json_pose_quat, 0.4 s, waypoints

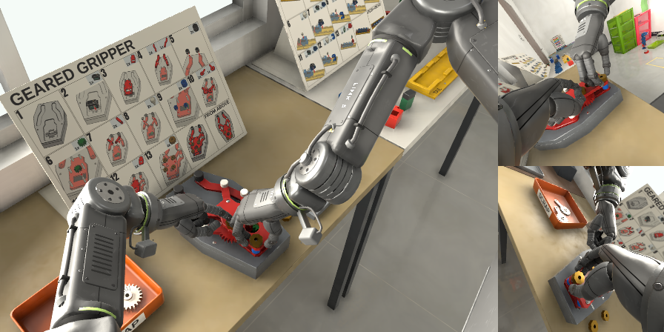R 437 -42 76, -2 -2 -100, 93 37 -3, 25, tips 13 21 104, 20 58 105, 5 58 105, -8 34 50, -19 34 45. L 514 1 65, -32 -17 -93, 14 97 -22, 0, tips 27 -65 79, 24 -92 102, 4 -33 54, -8 -31 50, -19 -31 46. Base. Camera 199 316 701, 40 -56 -72, -80 -59 1
{"right": {"position": [0.437, -0.042, 0.076], "rotation": [0.005, -0.561, -0.828, 0.013], "gripper": 0.025, "thumb": [0.013, 0.021, 0.104], "index": [0.020, 0.058, 0.105], "middle": [0.005, 0.058, 0.105], "ring": [-0.008, 0.034, 0.050], "little": [-0.019, 0.034, 0.045]}, "left": {"position": [0.514, 0.001, 0.065], "rotation": [0.153, -0.086, -0.980, 0.100], "gripper": 0.000, "thumb": [0.027, -0.065, 0.079], "index": [0.024, -0.092, 0.102], "middle": [0.004, -0.033, 0.054], "ring": [-0.008, -0.031, 0.050], "little": [-0.019, -0.031, 0.046]}, "base": [0.000, 0.000, 0.000]}

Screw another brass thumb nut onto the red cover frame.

{"right": {"position": [0.439, -0.044, 0.077], "rotation": [0.000, -0.184, -0.983, 0.004], "gripper": 0.026, "thumb": [0.013, 0.020, 0.104], "middle": [0.005, 0.059, 0.105], "ring": [-0.008, 0.034, 0.055], "little": [-0.017, 0.032, 0.049]}, "left": {"position": [0.514, 0.002, 0.061], "rotation": [0.152, -0.085, -0.981, 0.091], "index": [0.021, -0.079, 0.105], "ring": [-0.008, -0.032, 0.049], "little": [-0.018, -0.031, 0.046]}}
